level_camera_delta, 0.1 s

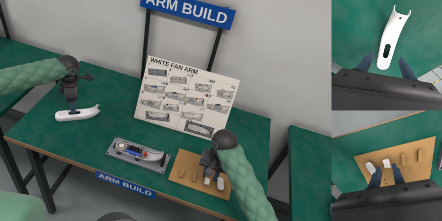R 290 908 597, 0 100 0, -95 0 31, 30. L -301 891 903, 0 100 0, 26 0 -97, 70. Base. Camera 964, 9 69 72, 99 -13 0

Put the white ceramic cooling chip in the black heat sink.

R500508500500499500500 L500500500 B500500500
